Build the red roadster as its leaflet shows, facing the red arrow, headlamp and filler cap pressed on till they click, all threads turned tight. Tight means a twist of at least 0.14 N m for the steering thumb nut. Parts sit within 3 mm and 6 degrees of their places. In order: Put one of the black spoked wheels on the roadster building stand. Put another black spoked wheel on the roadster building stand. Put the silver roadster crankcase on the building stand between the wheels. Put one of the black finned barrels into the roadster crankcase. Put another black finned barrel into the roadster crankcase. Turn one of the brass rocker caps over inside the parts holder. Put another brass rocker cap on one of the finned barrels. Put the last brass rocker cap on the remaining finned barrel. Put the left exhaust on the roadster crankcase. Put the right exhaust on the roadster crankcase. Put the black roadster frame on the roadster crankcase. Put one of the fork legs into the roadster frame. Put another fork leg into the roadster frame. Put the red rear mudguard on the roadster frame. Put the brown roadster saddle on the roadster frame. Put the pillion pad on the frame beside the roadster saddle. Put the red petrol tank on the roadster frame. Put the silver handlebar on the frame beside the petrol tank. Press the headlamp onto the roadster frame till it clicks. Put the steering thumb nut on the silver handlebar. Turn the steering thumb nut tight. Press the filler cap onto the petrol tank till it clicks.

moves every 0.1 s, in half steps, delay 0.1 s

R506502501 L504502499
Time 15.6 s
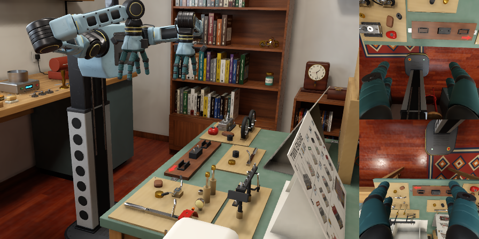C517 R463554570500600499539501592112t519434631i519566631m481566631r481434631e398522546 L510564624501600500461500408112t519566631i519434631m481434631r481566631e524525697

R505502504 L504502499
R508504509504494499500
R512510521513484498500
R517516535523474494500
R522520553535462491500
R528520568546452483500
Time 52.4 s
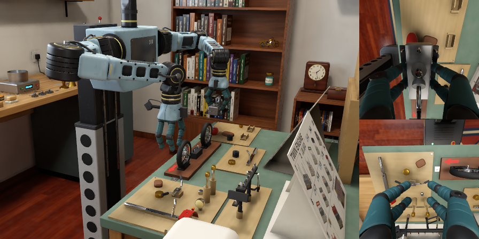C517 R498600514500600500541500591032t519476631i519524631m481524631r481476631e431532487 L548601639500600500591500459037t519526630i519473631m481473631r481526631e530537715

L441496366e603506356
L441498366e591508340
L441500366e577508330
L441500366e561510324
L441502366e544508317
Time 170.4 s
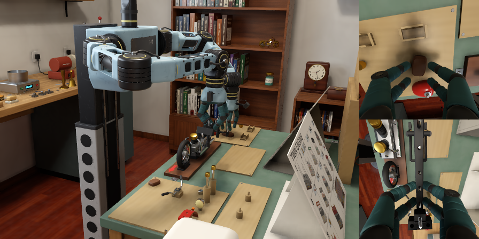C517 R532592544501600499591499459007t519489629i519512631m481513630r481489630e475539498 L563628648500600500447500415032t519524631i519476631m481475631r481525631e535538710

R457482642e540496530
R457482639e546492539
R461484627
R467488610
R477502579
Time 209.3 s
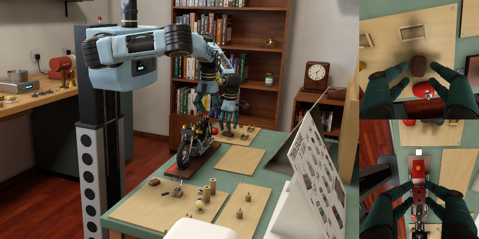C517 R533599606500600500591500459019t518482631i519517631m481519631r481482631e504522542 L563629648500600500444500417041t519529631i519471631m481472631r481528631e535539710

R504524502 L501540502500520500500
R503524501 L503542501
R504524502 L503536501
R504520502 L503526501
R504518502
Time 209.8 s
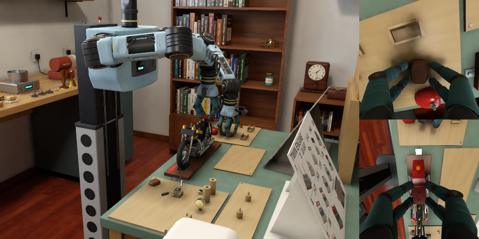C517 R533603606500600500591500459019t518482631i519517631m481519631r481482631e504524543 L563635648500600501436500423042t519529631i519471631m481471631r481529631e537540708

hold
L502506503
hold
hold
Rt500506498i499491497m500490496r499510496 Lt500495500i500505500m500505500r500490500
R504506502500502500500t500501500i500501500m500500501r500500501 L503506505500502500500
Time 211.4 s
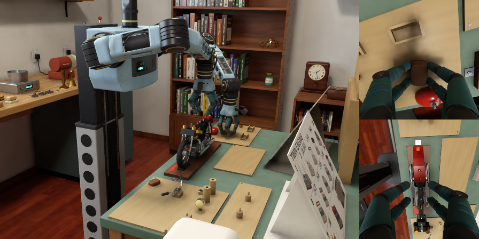C517 R528595596501600500590499455034t518475631i519525631m481525631r481474631e501518534 L563633648500600500436500423028t519522631i519478631m481477631r481522631e536540709

R429470376499516503500e405468366 L479428463500458500500
R429480376499516503500e394476371 L470420450498438501500i500514495
R430496373498516504500e384488378 L461414437498424501500
R430514373498516504500e376504384 L457412430499418503500
R432534377498516504500e370518393 L455414427501416502500
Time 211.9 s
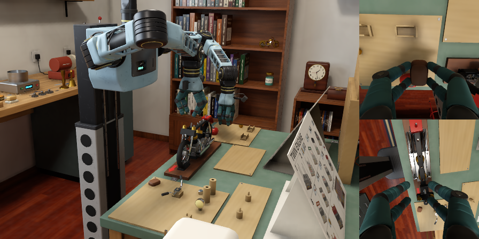C517 R514590571501600500584500446034t518475631i519525631m481525631r481475631e485512511 L558618639501600499465500406028t519522631i519478631m481477631r481522631e536537710

R433552381498516504500 L453416425501414502500e542470449
R436570389498516504500 L453422425501414502500e548468435
R437582395499516503500e370560427 L453430425499414503500e547466427
R440588398498516501500e361580436 L450440420499416503500
R441592400498514501500e349604446 L445452414498416501500
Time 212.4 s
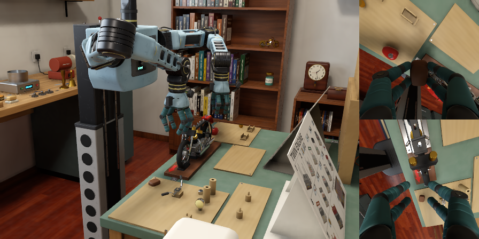C517 R501601548500600501578501438034t518475631i519525631m481525631r481474631e464517494 L548601624501600500523500403028t519522631i519478631m481477631r481522631e542532702

R442594399498514501500e342602461 L440464405500416500500
R445592402497514502500e350584477 L435476399500414500500
R453588418497512502500 L434490397499414503500
R465582439497510502500e408548500 L435500399499416503500
R481576465 L443506410499426503500
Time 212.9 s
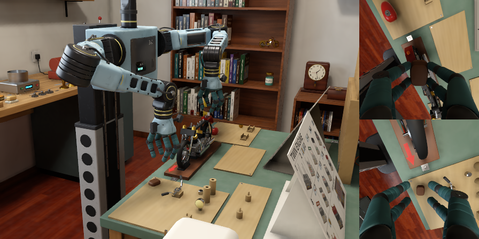C517 R490618530499600501572501431034t518475631i519525631m481525631r481474631e440534486 L535595605501600501572500431028t519522631i519478631m481477631r481522631e551528684

R490566482 L455512427498440501500
R497546492 L470520453498460501500
L485528474
L493526490498490501500
hold
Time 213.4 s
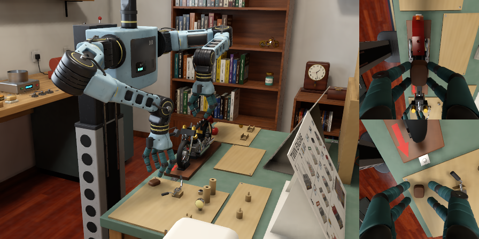C517 R488628526499600500571501429034t518475631i519525631m481525631r481474631e437539486 L527597593500600501591500458028t519522631i519478631m481477631r481522631e554529667

hold
hold
hold
R504516502 L506504501
R502530503499500498500 L507506503
R502542503e488522504 L507512503
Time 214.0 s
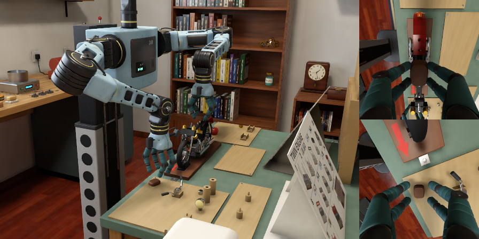C517 R488628526499600500571501429034t518475631i519525631m481525631r481474631e437539486 L527599592500600500591500459028t519522631i519478631m481477631r481522631e554530666

R502544503 L506516501
R502538503 L504520502
R502532503 L503522501
L502520503
R504512502 L502518503
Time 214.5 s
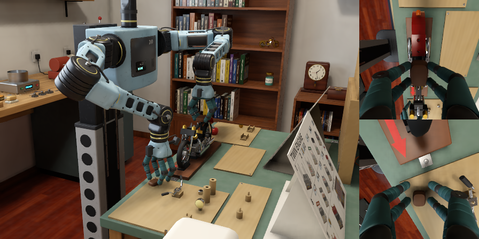C517 R488635526500600499571500429034t518475631i519525631m481525631r481474631e439543487 L527601592500600500591500459027t519522631i519478631m481478631r481522631e554531666

L504518502
L504516502500500500500i500513496m500512496
hold
hold
Rt500499500
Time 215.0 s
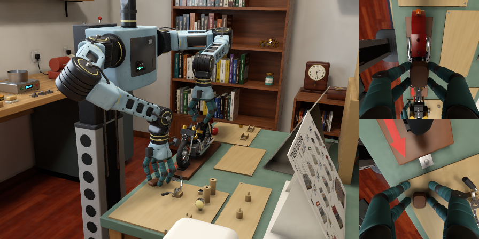C517 R488636526500600499571500429034t518475631i519525631m481525631r481475631e439543487 L527602592500600500591500459027t519522631i519479630m481478630r481521631e554531665

hold
Rr500501500
Rt500500501 L504506502
L504502502500500500500
L504500502
R503506501500500500500 L504502502503498501500
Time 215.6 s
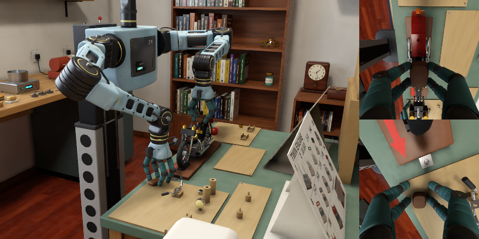C517 R488636526500600500571500429034t518475631i519525631m481525631r481475631e439543487 L527602592500600500591500459027t519522631i519478630m481478630r481521631e554531665

hold
L503504501
Rr500499500 L503506501
L504508502
L504510502
hold
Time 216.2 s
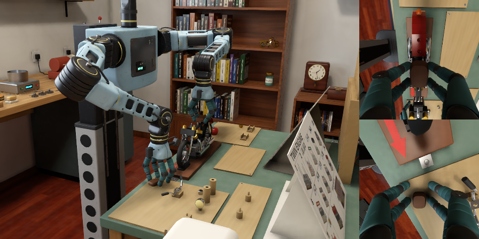C517 R488636526500600500571500430034t518475631i519525631m481525631r481475631e439543487 L527602592500600501592500460027t519522631i519478630m481478630r481521631e554531665

L504510502
hold
Rt501500500
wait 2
Rt500499500 L504504502
L504498502
L504496502
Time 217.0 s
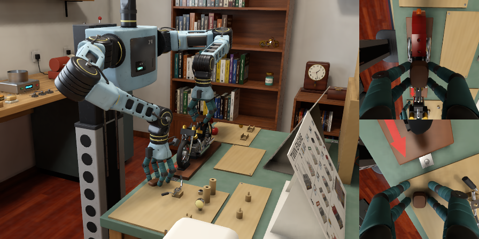C517 R488636526500600500571500430034t519475631i519525631m481525631r481475631e439543487 L527602592500600501592500460027t519522631i519478630m481478630r481521631e554531665

Rr500501500 L504496502
hold
hold
hold
hold
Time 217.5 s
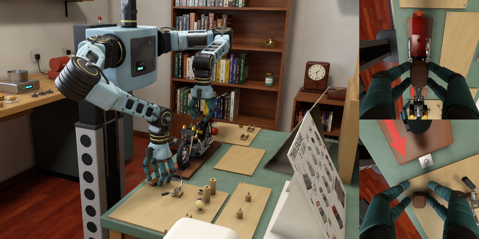C517 R488636526500600500571500429034t519475631i519525631m481525631r481474631e439543487 L527601592500600501592500460027t519522631i519478630m481478630r481521631e554531665

L503504501500498500500
L501504502
hold
L502506503
Rt499500500 L504508502
Rr500502500
L504508502
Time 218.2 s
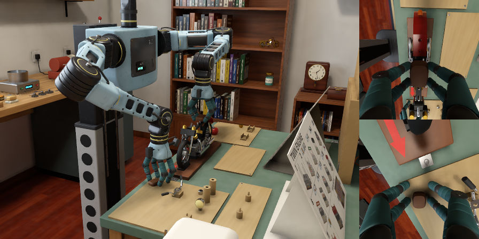C517 R488636526500600500571500429034t519475631i519525631m481525631r481475631e439543487 L527601592500600501592500461027t519522631i519478630m481478630r481521631e554531665

L504506502
L503506501
hold
L503506501
Rt501500500 L503508501
hold
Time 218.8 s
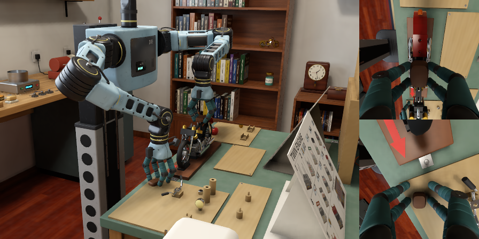C517 R488636526500600500571500429034t518475631i519525631m481525631r481475631e439543487 L527602593500600501592500461027t519522631i519478630m481478630r481521631e554531665

Rr500501500
Ri500500501
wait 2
L504506502
hold
L504508502
hold
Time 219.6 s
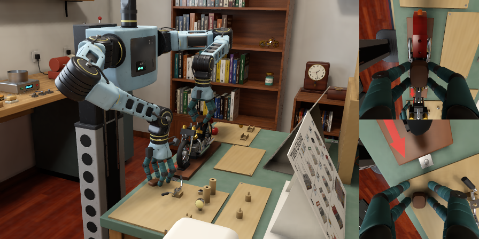C517 R488636526500600499571500429034t519475631i519525631m481525631r481475631e439543487 L527602593501600501592500461027t519522631i519478630m481478630r481521631e554531665

Ri500501500 L503508501
hold
Rr500500499
Rr500499500 Lt500491497m500512497r500485495
Rt499500500
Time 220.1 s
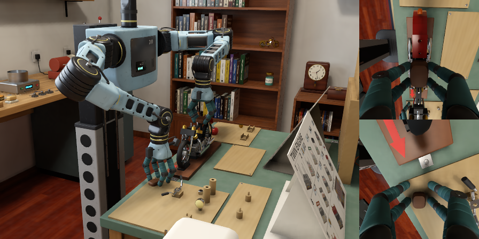C517 R488636526500600500571500429034t519475631i519525631m481525631r481476631e439543487 L527603593500600501592500461027t519522631i519478630m481478630r481521631e554532664

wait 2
Ri500502500
L503506501
L503510501
Rt500500501
Ri500501501
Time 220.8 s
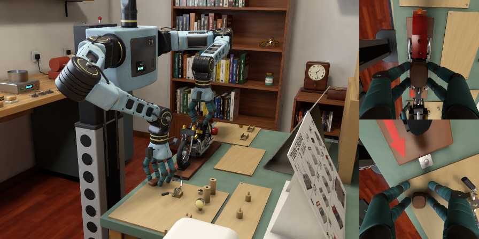C517 R488636526500600500571500429034t518475631i519525631m481525631r481475631e439543487 L527603593500600501592500461027t519521630i519478631m481477630r481521630e554532664

Rt500499501 L503506501
Ri500499500
hold
Rt501499500
hold
Rt500505500i500495500m500495500r500505500 Lt500494498i500510497m500510498r500489497
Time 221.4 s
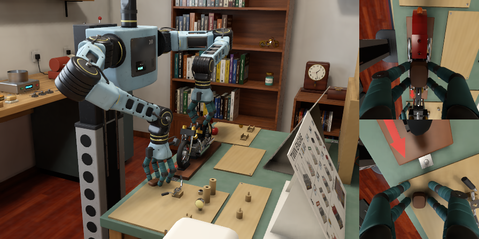C517 R488636526500600500571500429034t518475631i519525631m481525631r481475631e439543487 L527604593500600501592500461027t519521630i519478631m481477630r481521630e554532664

Lt500498499i500504499m500503499r500496499
Ri500495500 Lt500501500i500499500m500499500r500501500
Rt500506500i500495500m500495500r500505500 Lt500503500i500497500m500497500r500503500
Rt500506500i500495500m500501500r500499500 Lt500505500i500495500m500495500r500505500
Rt500504499i500496499m500495499r500505499 Lt500510500i500490500m500490500r500511500
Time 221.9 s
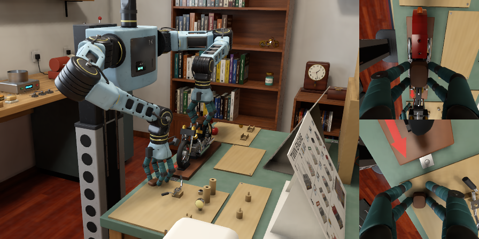C517 R488636526500600500571500430024t518480631i519519631m481521631r481479631e439543487 L527604593500600501592500461032t519524630i519476631m481475631r481523631e554532664

Rt500504498i500494497m500491497r500509497 L504504502i500492500m500492500
Lm500495500r500507500
Rt500504498i500494498m500490497r500511497 Lt500502500r500503500
Rt500503499 Lt500500501
R504502502t500502500
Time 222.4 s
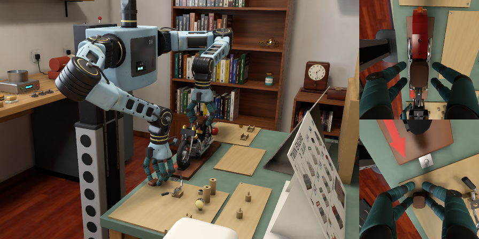C517 R488636526500600500571500429011t518486629i519512628m481520631r481479631e439543487 L527604593500600501592500461049t519533630i519468631m481468631r481533631e554532664

R504486502
R506464505 L504500502
R509442513500498500500 L504484502
R514428524500496500500 L505468507
R524412542500492500500 L511466519
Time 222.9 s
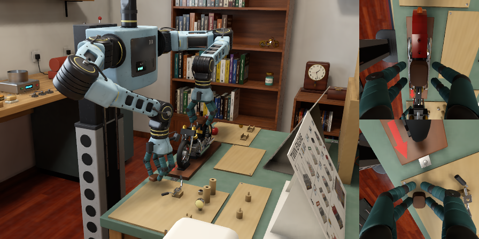C517 R489630527500600500571500430007t518487629i519510628m481520631r481480631e437542487 L527603592500600501592500461049t519533631i519467631m481468631r481533631e554532665

R534400557500490500500 L524472539e498478521
R542388571501488502500e536464499 L541484567e494482555
R546384578501486502500 L556492595e486488585
R549386585501486502500 L565498616e476492609
R552392590500484500500 L570500627500498500500
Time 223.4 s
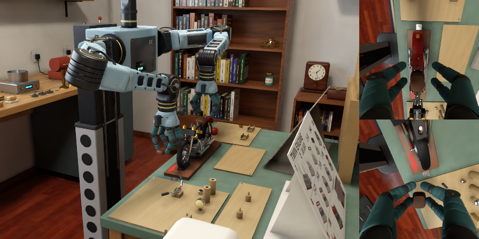C517 R495610538501600500576500435007t518487629i519510628m481520631r481480631e445536487 L533598603500600501592500461049t519533631i519467631m481468631r481533631e553529676

R556404600500484500500 L572500630
R561418606501484502500 L572500630
R568436616501484502500 L574500631501500502500
R572452623501486502500e615470564 L574502631
R574472629500486500500e612480574 L574502631
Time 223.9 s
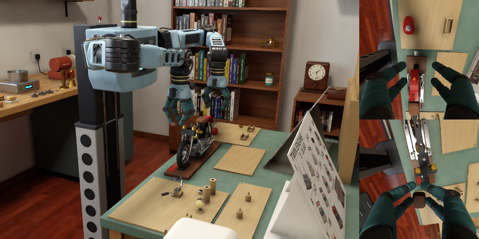C517 R506592558500600500582500443007t518487629i519510628m481520631r481480631e467528494 L546597628500600500592500461049t519533631i519467631m481468631r481533631e541531703

R576486632502486499500e604486584 L571502628500500500500
R575496633502486499500e595496592 L563502617
R576500635502486499500e585498599 L553506597
R575504633502486499500 L539516568
R576504632502486499500 L524526539
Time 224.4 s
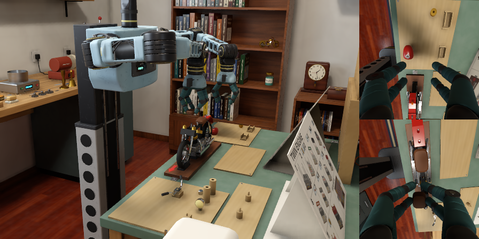C517 R520589583499600499587500451007t518487629i519510628m481520631r481480631e491525514 L558597650500600499592500461049t519533631i519467631m481468631r481533631e525534719

R575506626503486498500 L512526518
R569508618503488498500
R555518593503490498500
R540528569
R527542542501496497500
